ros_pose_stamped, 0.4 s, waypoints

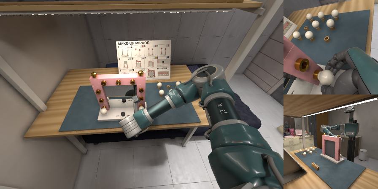R 514 -148 62, 80 5 -60, -12 -96 -25, 29, tips 15 20 124, 25 66 125, 5 62 125, -10 43 56, -22 42 51. Base. Head -17 45. Camera 131 -27 591, 68 -21 -71, -29 -96 0
pose: {position: {x: 0.5136, y: -0.1476, z: 0.0624}, orientation: {x: -0.887, y: 0.110, z: -0.440, w: 0.085}}
gripper: {position: 0.0286}
thumb: {thumb_x: 0.0152, thumb_y: 0.0204, thumb_z: 0.1242}
index: {index_x: 0.0246, index_y: 0.0657, index_z: 0.1255}
middle: {middle_x: 0.0054, middle_y: 0.0623, middle_z: 0.1247}
ring: {ring_x: -0.0104, ring_y: 0.0431, ring_z: 0.0558}
little: {little_x: -0.0220, little_y: 0.0419, little_z: 0.0511}
base: {forward: 0.0000, left: 0.0000, turn_left: 0.000}
head: {pan: -0.299, tilt: 0.780}

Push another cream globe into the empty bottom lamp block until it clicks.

pose: {position: {x: 0.4957, y: -0.1490, z: 0.0687}, orientation: {x: -0.889, y: 0.116, z: -0.435, w: 0.083}}
gripper: {position: 0.0538}
thumb: {thumb_x: 0.0151, thumb_y: 0.0072, thumb_z: 0.1242}
index: {index_x: 0.0236, index_y: 0.0821, index_z: 0.1255}
middle: {middle_x: 0.0054, middle_y: 0.0814, middle_z: 0.1247}
ring: {ring_x: -0.0104, ring_y: 0.0411, ring_z: 0.0618}
little: {little_x: -0.0210, little_y: 0.0399, little_z: 0.0561}
base: {forward: 0.0002, left: 0.0000, turn_left: 0.000}
